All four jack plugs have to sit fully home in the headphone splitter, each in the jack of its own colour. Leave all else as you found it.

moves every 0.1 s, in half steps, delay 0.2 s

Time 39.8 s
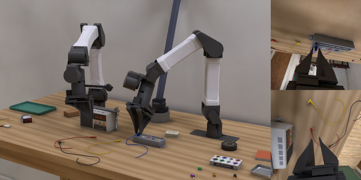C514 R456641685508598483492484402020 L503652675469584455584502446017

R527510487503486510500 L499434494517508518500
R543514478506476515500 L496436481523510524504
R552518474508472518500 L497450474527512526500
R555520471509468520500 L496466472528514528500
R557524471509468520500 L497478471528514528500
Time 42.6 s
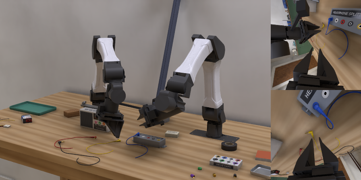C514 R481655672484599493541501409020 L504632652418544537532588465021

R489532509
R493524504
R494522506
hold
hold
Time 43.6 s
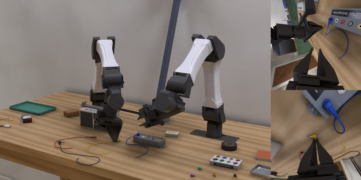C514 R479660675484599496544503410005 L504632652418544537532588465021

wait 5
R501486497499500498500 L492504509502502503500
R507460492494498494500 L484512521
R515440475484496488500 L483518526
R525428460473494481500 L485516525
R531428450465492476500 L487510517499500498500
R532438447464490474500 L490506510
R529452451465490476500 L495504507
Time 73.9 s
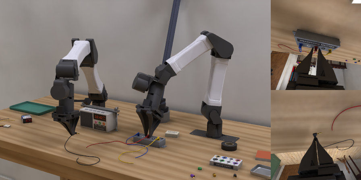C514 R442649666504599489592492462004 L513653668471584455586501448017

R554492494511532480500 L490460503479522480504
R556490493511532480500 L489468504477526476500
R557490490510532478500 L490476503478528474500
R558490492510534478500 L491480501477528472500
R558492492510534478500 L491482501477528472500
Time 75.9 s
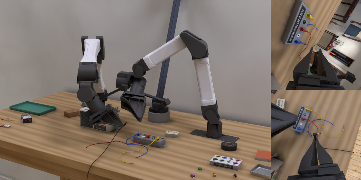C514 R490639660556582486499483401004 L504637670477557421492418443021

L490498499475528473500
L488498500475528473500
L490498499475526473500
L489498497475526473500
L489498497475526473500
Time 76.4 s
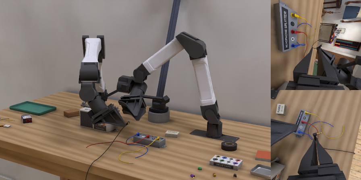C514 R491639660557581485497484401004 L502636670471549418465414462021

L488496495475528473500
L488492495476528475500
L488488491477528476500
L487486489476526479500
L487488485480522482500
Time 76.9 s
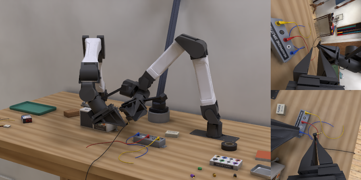C514 R491639660557581485497484401004 L499636669461540417438422492021

L487490482482518485500
L490492478488512491500
L493496481494508494500
L496498486
hold
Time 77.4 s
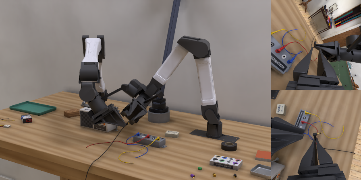C514 R491639660557581485497484401004 L495634665454534418429430510021

L501498497
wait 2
L497508488
L494518478503498501500
L494520473
L493518476
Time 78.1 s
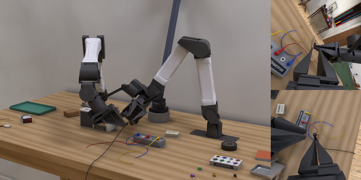C514 R491639660557581485497484401004 L495635663453534418429430511021

L493514481
L496512486
L499510491
hold
hold
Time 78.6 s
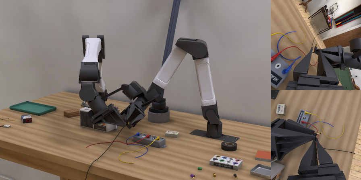C514 R491639660557581485497484401004 L493637659454535418430430510021

hold
hold
L501510497499500498479
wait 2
L502506499501500497500
hold
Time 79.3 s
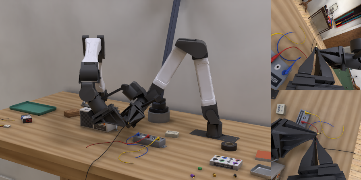C514 R491639660557581485497484401004 L493637659454534418430429510007

hold
R505486501498500497511
hold
hold
R505488501497500499500
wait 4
R490476506 L511500498505496504500
R474462511 L518496499509490511500
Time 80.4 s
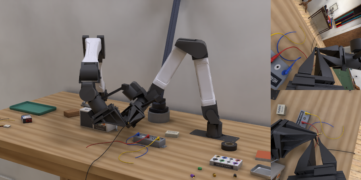C514 R491639660557581485496484401015 L493637659454534418430429510007

R456440521 L523492500513484518500
R438422524 L523488500519478524500
R431418528 L521484504522474529500
R439430531493500500500 L517484506522474529500
R453450530 L517488506522474529500
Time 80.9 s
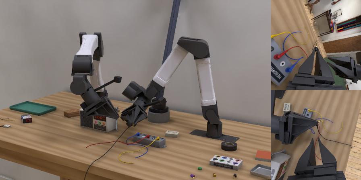C514 R480628665557581485496485401015 L498638659461539417439421491007

R466464522495500499525 L515490505521474527500
R477472516 L513492506522474529500
R484476512 L511492507523476528500
R491480508 L513496506523476528500
L515496505523474528500
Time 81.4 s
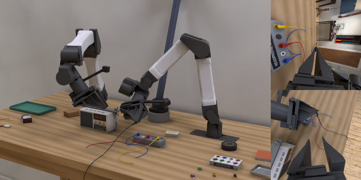C514 R472623670557581484496484401040 L502637660469545416460414468007

L514496504524474530500
L511494503524474530500
L511494503523474528500
L512496505525474527500
L512496505526474529500
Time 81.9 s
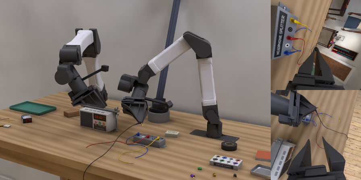C514 R471623670557581484496484401040 L506638661475555420487416447007

L512496505524474530500
L512494505523474528500
L512496505523476528500
L509496504523474528500
L510496506524474530500
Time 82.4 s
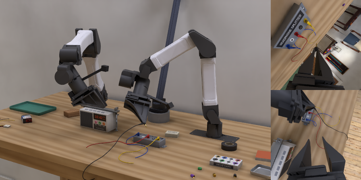C514 R471623670557581484496484401040 L510638662479566428520430431007

L513500506525474527500
L513500506523474528500
L517504506524474525500
L519508505524474525500
L519508505524474525500
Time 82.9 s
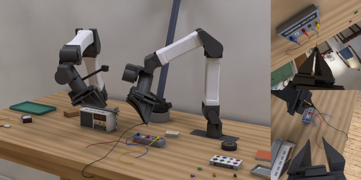C514 R471623670557581484496484401040 L512639663477574436549452427007

L517508506524474525500
L516508507525474527500
L515512505523474528500
L513514506523474528500
L511516507523474528500
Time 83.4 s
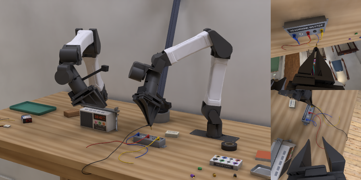C514 R471623670557581484496484401040 L516641664474580446571478433007

L510518506521476525500
L509522504517482520500
L504522502511488515500
L503518501508494509500
L500510500
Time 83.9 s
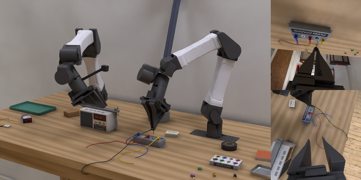C514 R471623670557581484496484401040 L518646666469583454583500444007

L500504500502498503500
hold
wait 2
L500508500500496500500
L502516499499496498500
L502520496
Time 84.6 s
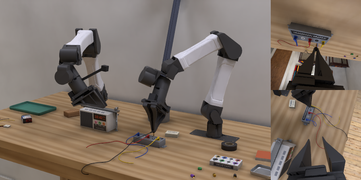C514 R471623670557581484496484401040 L518647666468583455584503445007

L502516499
L500512500499498498500
hold
hold
hold
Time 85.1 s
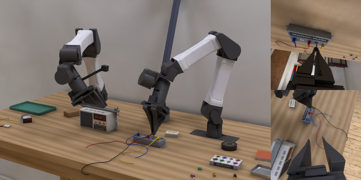C514 R471623670557581484496484401040 L518649665469583454585502447007

hold
L500502500500498500500
L498498501
L497494502499500503500
L496492500
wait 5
L498500501500500500500
L499510503
L499512503
L501514502501500497500
L509518504501500495500
L513522506502500492500
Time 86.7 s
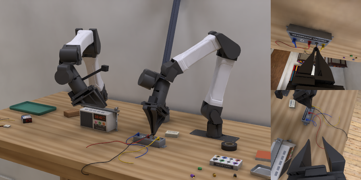C514 R471623670557581484496484401040 L517649666469583454585503447007

L515520505502500492500
hold
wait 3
L508520502501500495500
L504524500501500497500
L510532501501500495500
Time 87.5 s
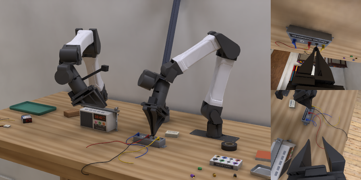C514 R471623670557581484496484401040 L518650666469583454585502447007

L515540503504500491500
L524544505505498485500
L531552505506498483500
L536556507507498480500
L542562508508498477500
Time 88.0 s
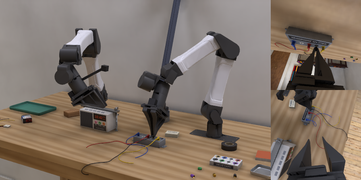C514 R471623670557581484496484401040 L518652665470583454585502447007

L546562508508498477500
L549562509508498477500
L550564510
L547560510
L529538506505498485500
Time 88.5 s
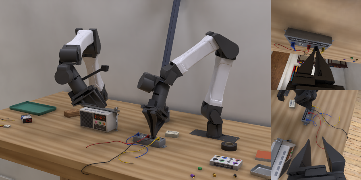C514 R471623670557581484496484401040 L518653666470584454585502447007

L511514503503500494500
L501500502502500499500
L492488502500502504500
L491486501
hold
L494494501501500502500
L498498501500500500500
L498500501
hold
L500500500
hold
hold
L498500501502500499510
hold
hold
L498498501
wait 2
L498490501500500500500
L499478503
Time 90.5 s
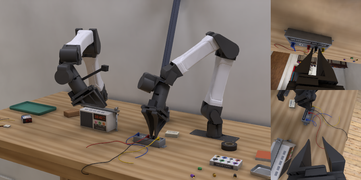C514 R471623670557581484496484401040 L518653666469584454585502447017

L503456505
L504430511
L504418519499500505500
L508422521
L512438521498498504500
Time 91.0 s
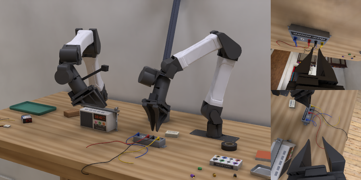C514 R471623670557581484496484401040 L519643668469584455585502447017

L513450518
L510464513498498501523
L507472508
L503480505
L499484503
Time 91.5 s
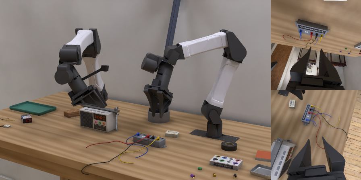C514 R471623670557581484496484401040 L522633672470584454585502447040

hold
hold
L499492498
hold
hold
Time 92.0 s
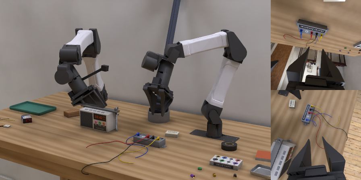C514 R471623670557581484496484401040 L522632672470584454585502447040

hold
hold
hold
hold
hold
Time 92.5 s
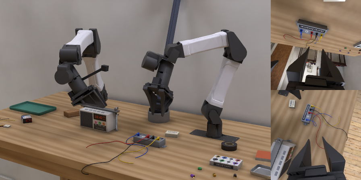C514 R471623670557581484496484401040 L522632672470584454585502447040

done
